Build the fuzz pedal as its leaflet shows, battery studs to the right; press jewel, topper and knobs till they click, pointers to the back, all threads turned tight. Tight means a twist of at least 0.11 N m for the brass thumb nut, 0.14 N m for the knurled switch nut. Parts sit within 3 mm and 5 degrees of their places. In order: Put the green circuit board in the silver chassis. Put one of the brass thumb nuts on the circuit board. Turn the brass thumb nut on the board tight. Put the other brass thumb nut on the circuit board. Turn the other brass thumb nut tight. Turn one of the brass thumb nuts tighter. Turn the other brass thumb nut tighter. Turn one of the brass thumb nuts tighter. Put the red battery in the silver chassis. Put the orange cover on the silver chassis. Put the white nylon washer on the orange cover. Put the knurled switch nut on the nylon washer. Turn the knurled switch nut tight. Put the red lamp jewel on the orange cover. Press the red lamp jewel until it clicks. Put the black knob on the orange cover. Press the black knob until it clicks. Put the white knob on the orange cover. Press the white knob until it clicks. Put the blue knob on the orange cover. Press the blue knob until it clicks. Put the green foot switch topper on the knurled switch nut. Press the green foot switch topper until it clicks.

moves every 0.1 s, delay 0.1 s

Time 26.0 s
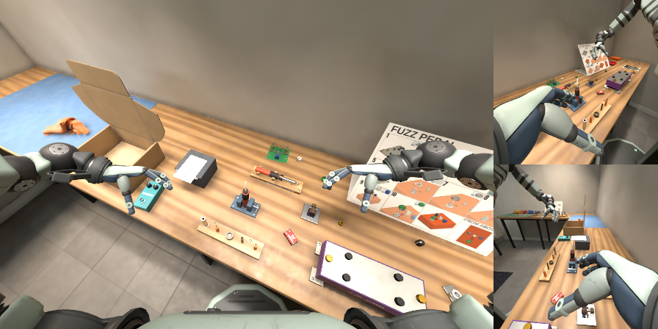C551 R559604306450567445426500567081t513490603i519589604m504590605r489559599e603529263 L438604307549567444425500433080t513510603i518411604m503411605r489410602e392529264 E500552

Rr502486467
hold
Rr500499494
R500500500t500501500i500496501m500499500r500500496
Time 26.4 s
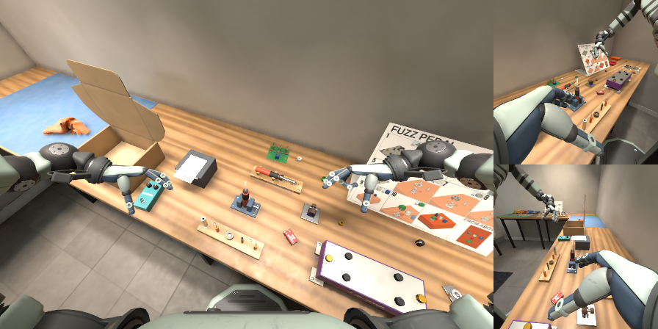C551 R559604306450567445426500567081t513489603i520589604m505590605r492534559e603529263 L438604307549567444425500433080t513510603i518411604m503411605r489410602e392529264 E500552

R498502505503499498500t500504501i500492501m500495500
R495505512505498495500t500508501i500490501m500492500
R491509522508496493500t500510501i500490500m500490500
R489512529512495491500t500511500i500490500m500489500
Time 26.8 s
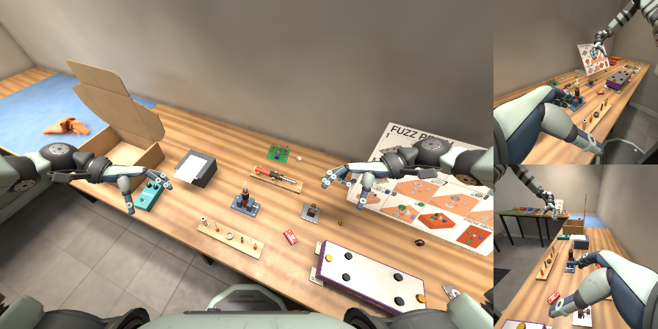C551 R557606310455572447424500566073t513495604i520579606m505583605r492534556e599529268 L438604307549567444425500433080t513510603i518411604m503411605r489410602e392529264 E500552

R488513532514495489500t500511500i500490500m500489500
R487513533514495489500t500511500i500490500m500489500
R487514533514494490500t500511500i500496500m500489500
R488514532515494490500t500505500i500495500m500495500
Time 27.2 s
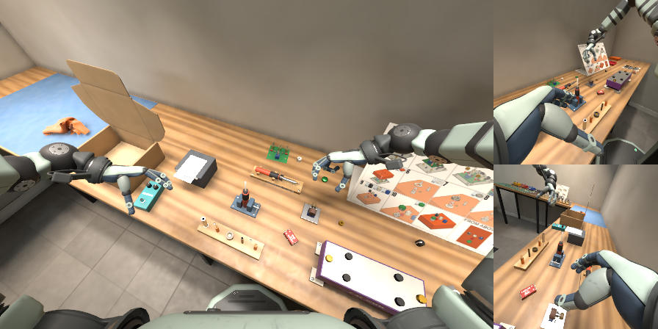C551 R552614327473589462418500558044t513511605i520566606m505568605r492534556e588528279 L438604307550567444425500433080t513510603i518411604m503411605r489410602e392529264 E500552

R488514533515495490500t500503500m500495500
R488515533515495490500t500503500
R488515533516494491500t500512498i500494499m500493498r500500499
R488515533516494491500t499500500i500499500m500499500
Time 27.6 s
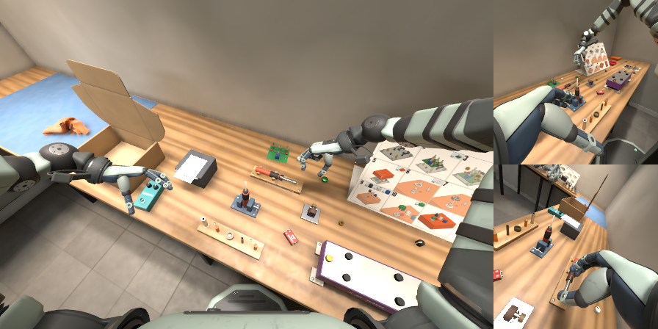C551 R548620341488597479414500552036t513515605i520563606m505563605r492534556e577530288 L438604307549567444425500433080t513510603i518411604m503411605r489410602e392529264 E500552

R488515533516495492500t500502500i500499500m500499500
R488515532516495492500t500497501i500502500m500502501
R489516532516495492500r500500501
R489517532516494493500
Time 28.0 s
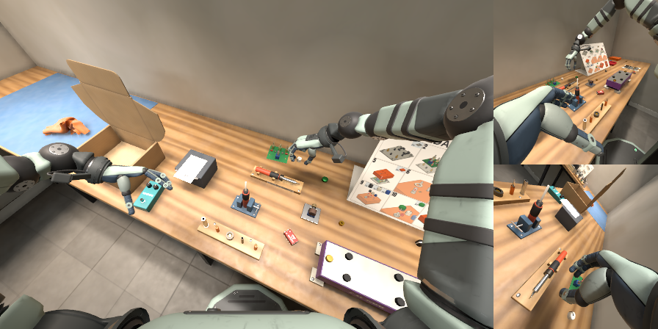C551 R543627357501600502410500544032t512517605i520562605m505562605r492534555e568535295 L438604306550567444425500433080t513510603i518411604m503411605r489410602e392529264 E500552

R489519532516494493500
R489521532517495493500
R490520529516495494500
R491517526514495495500
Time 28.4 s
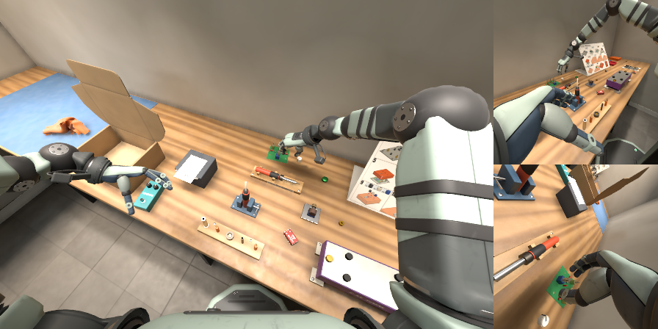C551 R538636372511596526407500536033t512516605i520562605m505562605r492534556e561545302 L438604306550567444425500433080t513510603i518411604m503411605r489410602e393529264 E500552

R494513519510497497500
R497509512507498498500
R499504506504499499500
hold
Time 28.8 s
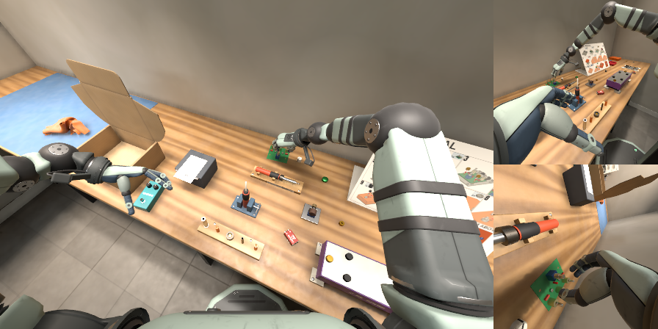C551 R536641380514591539405500532033t512516605i520563605m505562605r492534556e558551304 L438604306550567444425500433080t513510603i518411604m503411605r489410602e393529263 E500552

hold
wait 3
R502499499
hold
hold
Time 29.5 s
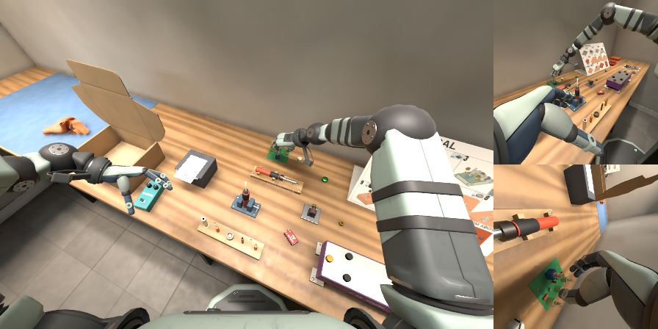C551 R536641381514591540405500532033t512516605i520562605m505562605r492534556e558551304 L438604306550567444425500433080t513510603i518411604m503411605r489410602e393529264 E500552

hold
R497510500t500502500
R493520501500499500500t500507499i500498500m500497499r500500499
R492525502t500501500i500499500m500498500
R493525504i500498500m500499500
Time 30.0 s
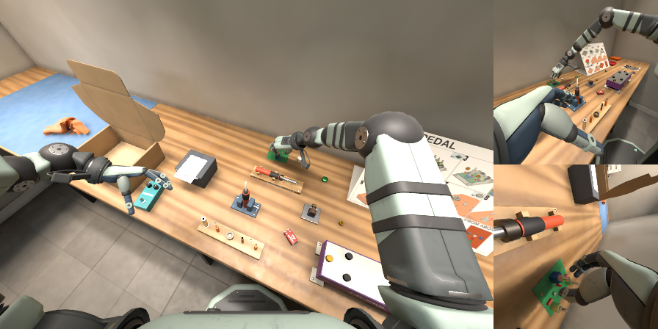C551 R534649382513591540405500531028t513520604i520561605m505560605r492534555e557558306 L438604306550567444425500433080t513510603i518411604m503411605r489410602e393529264 E500552

R497521504
R500516503
R502508501r500500501
hold
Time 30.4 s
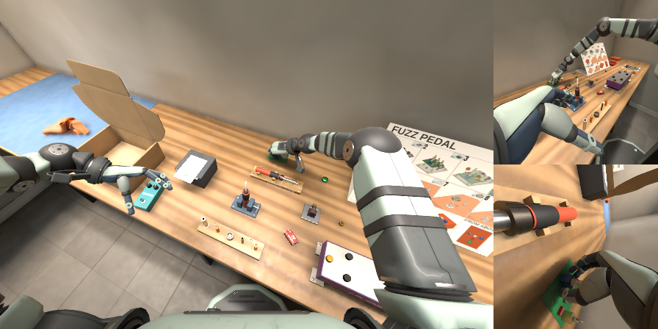C551 R533656383513591540405500532030t512518605i520560605m505561605r492534555e557566307 L438604306550567444425500433080t513510603i518411604m503411605r489410602e393529263 E500552

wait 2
Rt500504500i500497500m500497500
Rt500506500i500496500m500495500
Rt500506500i500496500
Rt500505500i500496500m500495500
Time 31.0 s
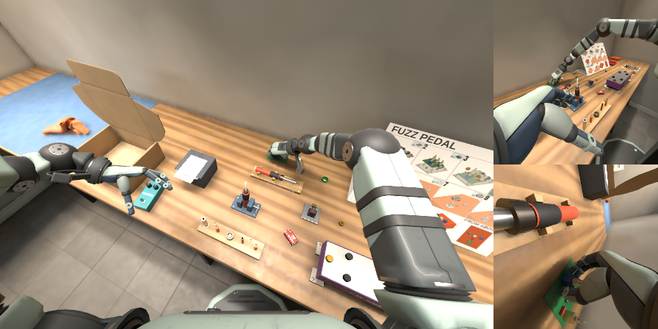C551 R533656384513591540405500532022t512522605i520557605m505557605r492534556e557566307 L438604306550567444425500433080t513510603i518411604m503411605r489410602e393529264 E500552

Rt500505500i500496500m500495500
Rt500505500i500496500m500495500
Rt500501500i500495500m501500500
Rt500506499i500499500m500498499r500500499
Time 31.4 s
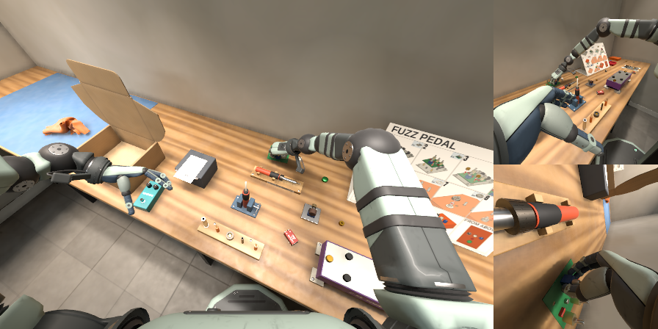C551 R533656384513591540405500532015t512525605i520553605m505553606r492534556e557566307 L438604306550567444425500433080t513510603i518411604m503411605r489410602e393529264 E500552

Rt501514495i499496498m500494497r500500498
Rt502522492i499492497m499490496r500500497
Rt503522491i499490496m499489495
Ri499489496r500500498
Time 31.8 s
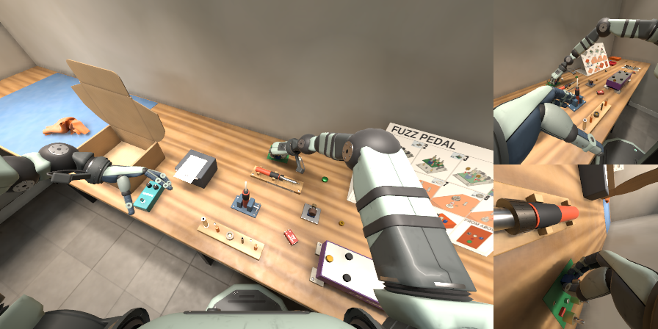C551 R533656384513591540405500532013t513528605i520553605m505553605r492534553e557566307 L438604306550567444425500433080t513510603i518411604m503411605r489410602e393529264 E500552

Rr500500498
Rr500500498
Rr500500498
R501498499
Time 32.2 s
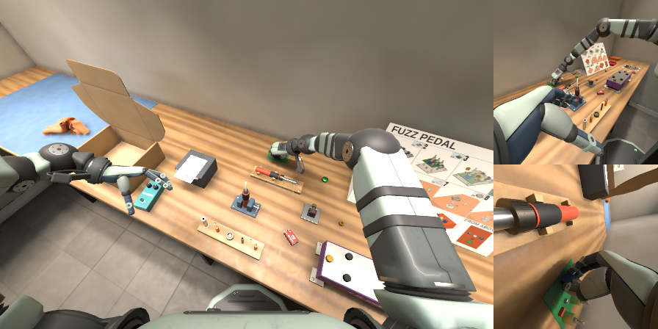C551 R533656384513591540405500532012t513528604i520553605m505553605r492534551e557566307 L438604306550567444425500433080t513510603i518411604m503411605r489410602e393529264 E500552

R501496499r500500498
R500492499
R500489498
R501484497r500501498
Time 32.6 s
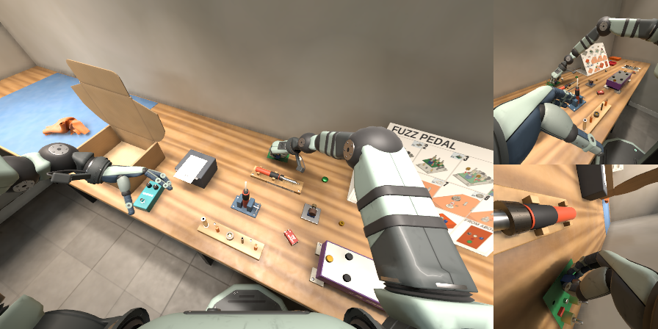C551 R533653384513591540405500532012t513528604i520553605m505553605r492534549e557563307 L438604306550567444425500433080t513510603i518411604m503411605r489410602e393529263 E500552

R503477496
R508471490500499500500
R517470478500498500500
R525471469500498500500r500501500
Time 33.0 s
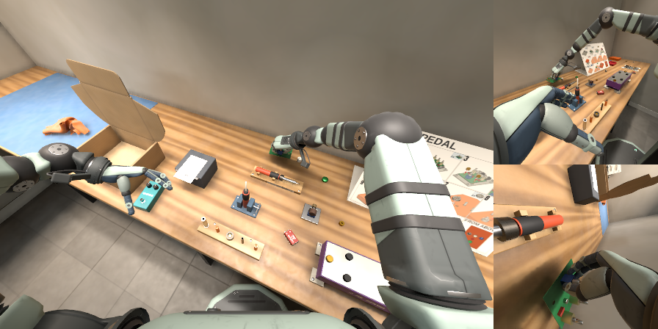C551 R536642379513591540405500530012t513528604i520553605m505553605r492535547e558551304 L438604306550567444425500433080t513510603i518411604m503411605r489410602e393529263 E500552

R529473464500498500500
R530476463500497500500
R531479462500497500500
R530483461500497500500e522476480
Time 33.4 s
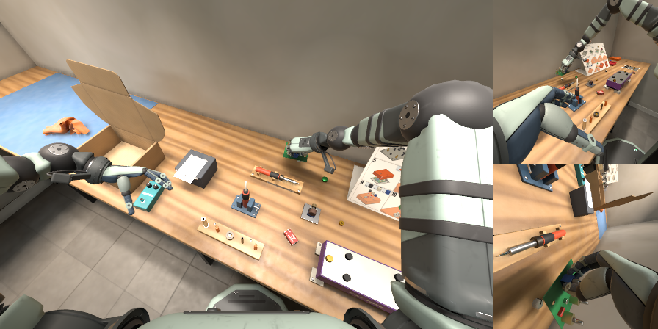C551 R548632363512590541404500526012t513528604i520553605m505553605r492536547e565536296 L438604306550567444425500433080t513510603i518411604m503411605r489410602e392529264 E500552

R531484460
R531485460499498500500
R532485460499497500500
R531486460500497500500
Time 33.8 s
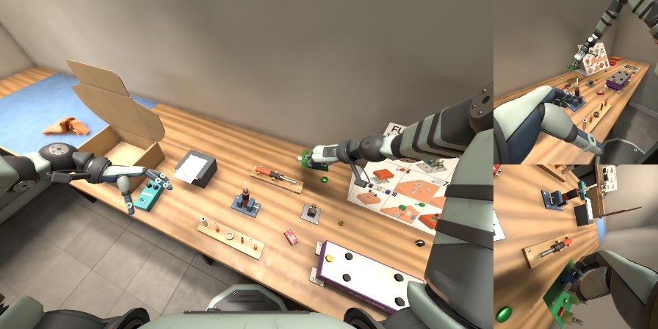C551 R562625346510591541403500523012t513528604i520553605m505553605r492536547e574526286 L438604307550567444425500433080t513510603i518411604m503411605r489410602e392529264 E500552

R531487460500497500500
R532490460500497500500
R532495459500497500500
R530501461499497500500
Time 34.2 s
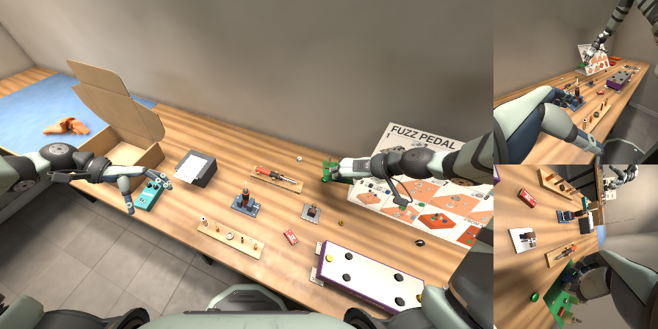C551 R575621329508590542402500518012t513528604i520553605m505553605r492536547e582521275 L438604307550567444425500433080t513510603i518411604m503411605r489410602e392529264 E500552

R526504466499498500500
R522505473500498500500
R515503480
R509502488
